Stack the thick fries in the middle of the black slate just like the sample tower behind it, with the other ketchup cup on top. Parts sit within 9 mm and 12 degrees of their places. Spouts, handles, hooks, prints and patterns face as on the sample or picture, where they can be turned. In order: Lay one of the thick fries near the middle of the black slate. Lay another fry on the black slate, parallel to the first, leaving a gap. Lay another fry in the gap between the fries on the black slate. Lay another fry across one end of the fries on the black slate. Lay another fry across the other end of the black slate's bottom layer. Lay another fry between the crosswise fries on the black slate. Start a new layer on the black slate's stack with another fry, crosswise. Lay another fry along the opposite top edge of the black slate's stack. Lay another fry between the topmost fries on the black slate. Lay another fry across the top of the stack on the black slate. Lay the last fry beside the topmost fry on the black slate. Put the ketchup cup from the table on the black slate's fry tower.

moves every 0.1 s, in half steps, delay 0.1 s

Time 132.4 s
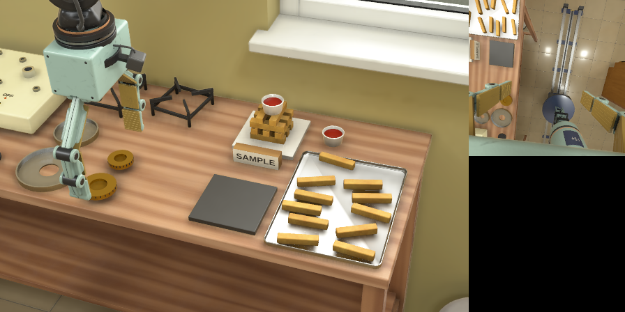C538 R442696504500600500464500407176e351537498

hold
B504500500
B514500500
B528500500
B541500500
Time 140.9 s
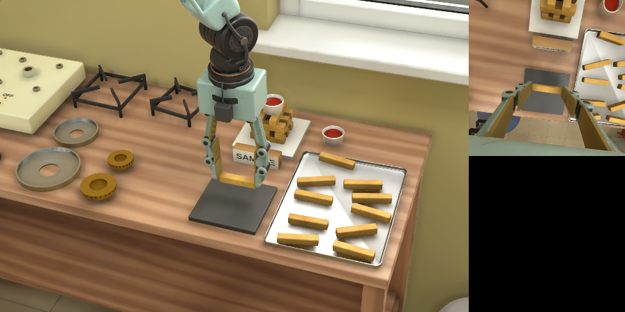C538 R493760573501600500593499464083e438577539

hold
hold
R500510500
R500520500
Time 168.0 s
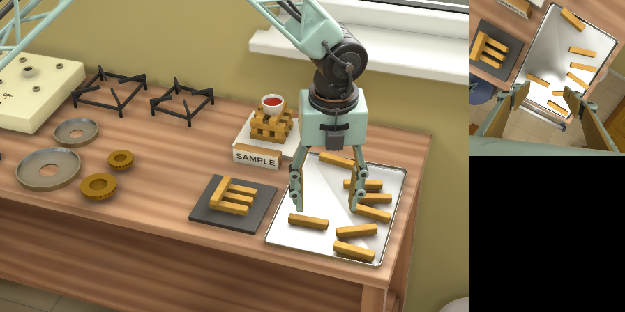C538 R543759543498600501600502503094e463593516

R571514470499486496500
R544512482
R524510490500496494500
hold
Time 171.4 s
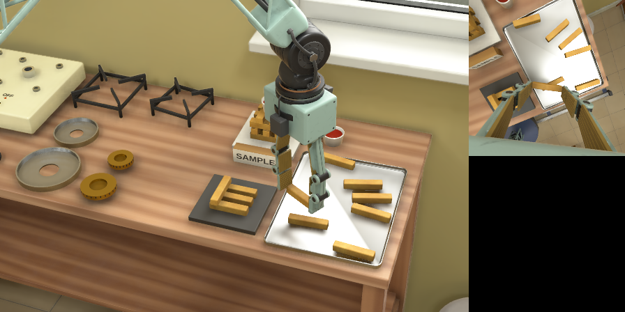C538 R522756553501600500550499414083e450581524

R435498527500566503500
R436498529501566501500
R435500527503566503500
R437500527503564503500
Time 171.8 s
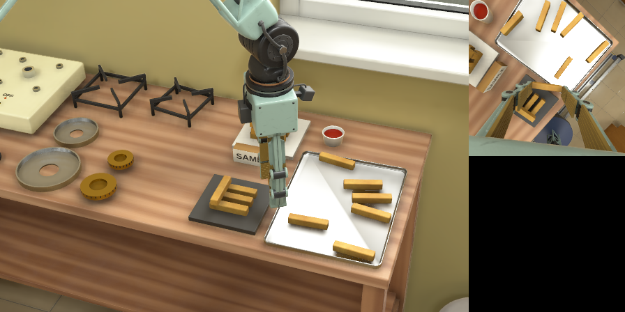C538 R508756559501600500505500400083e443577529

R445500523500556503500
R457500519500544503500
R473500512500530503500
R486500505500516503500
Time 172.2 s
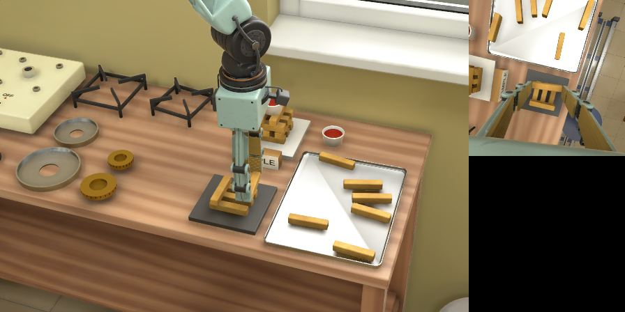C538 R498757563501600500468500405083e439574532

R494500503
hold
hold
hold
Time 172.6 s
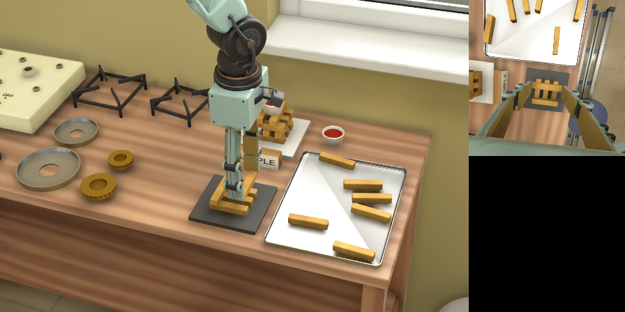C538 R497756564500600500464500407083e439574532

R499510501
R496520501
R497530503
R499528501
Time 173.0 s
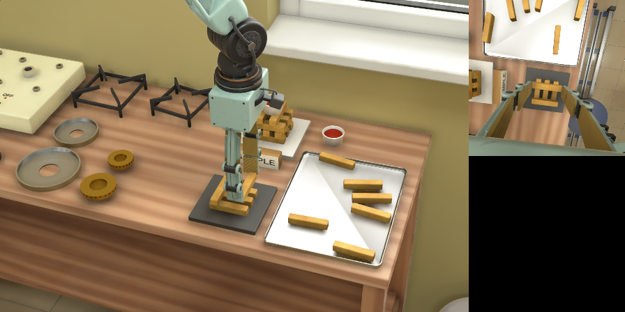C538 R496759564500600500464500407083e440576533

R500522500
R500514500501500499511
hold
hold
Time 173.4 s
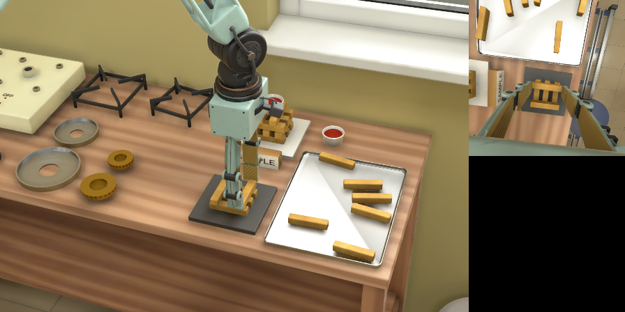C538 R496763564500600500464500407083e442578534

hold
R500500500
hold
hold
hold
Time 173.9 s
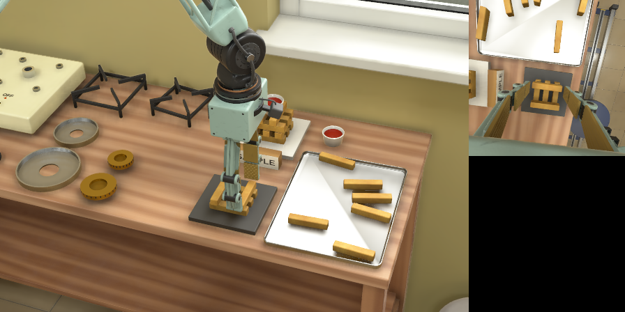C538 R496763564500600500464500407095e442578534

R500494500
R500488500
R501478499500496500500
R507474496500490500500
R517474492499478501500
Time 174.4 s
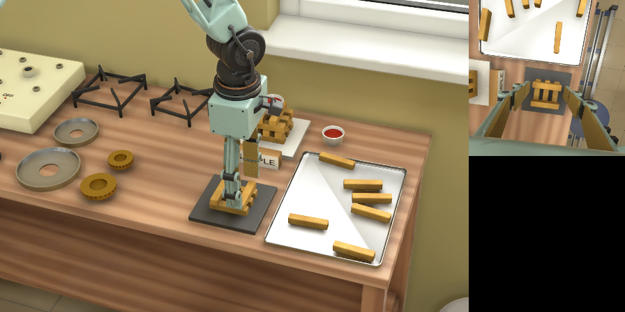C538 R496760564501600500466500406094e440576533

R527478488499462501500
R538488482500448500500
R547494477500438500500
R551500475500432500500
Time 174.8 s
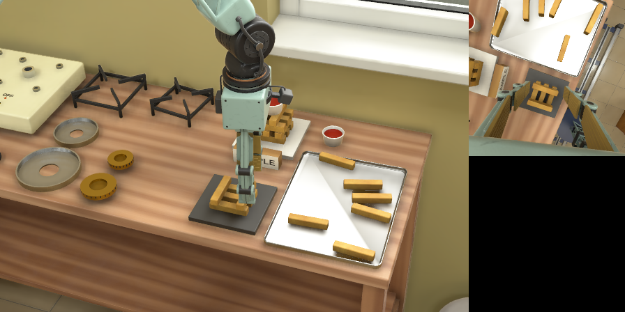C538 R502756561500600500495500400094e442576529

R550502477500430500500
R548500475500430500500
R550500477501432499500
R550504477500432497500
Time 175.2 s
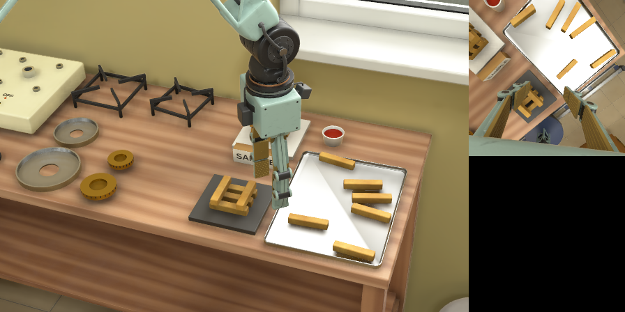C538 R513756556499600500544501410094e448580525

R550508474500432497500
R550514477499432499500
R550516477499434499500
R543516481500442497500
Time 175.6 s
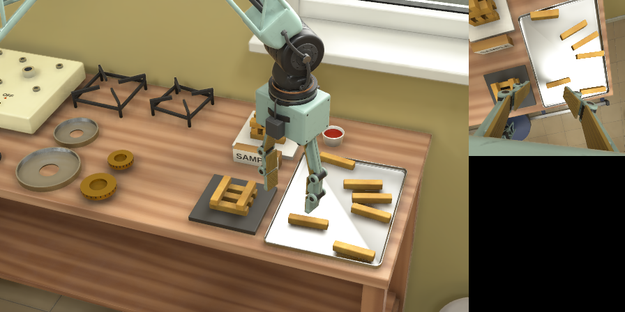C538 R523758551499600500581501442094e454585522

R533514485500452497500
R520510489500470497500
R511510495500486497500
R504504499500496497500
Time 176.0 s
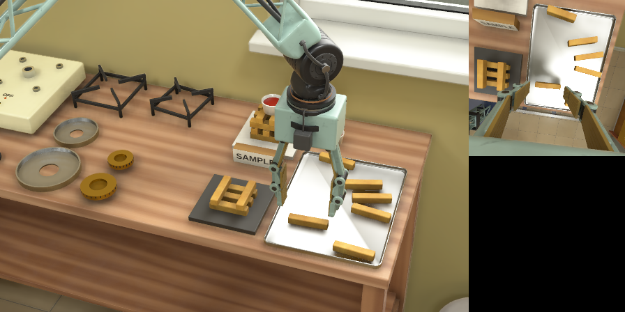C538 R529761548499600500595501468095e457588521

hold
hold
R500500500500500500500
hold
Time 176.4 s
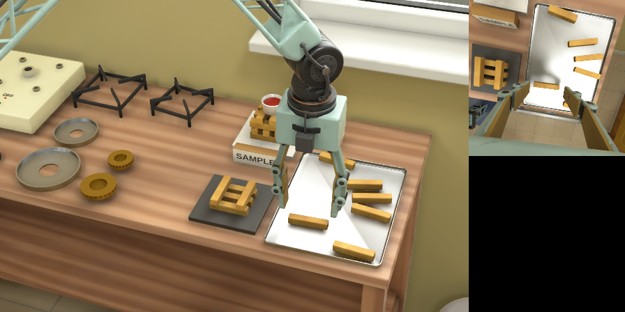C538 R530761548500600500595500469094e457588521

hold
R500514500
R500530500
R500542500
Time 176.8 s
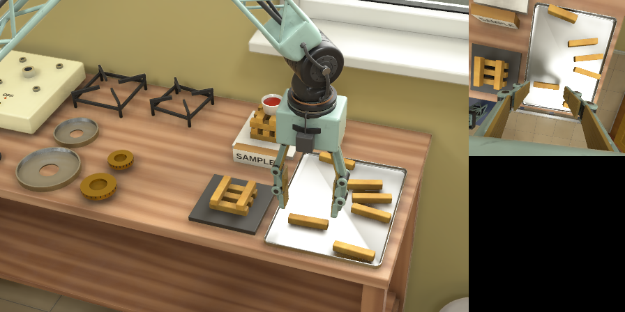C538 R530763548500600500595500469095e459590521

R500540500
R500530500
R500518500500500500488
R500506500
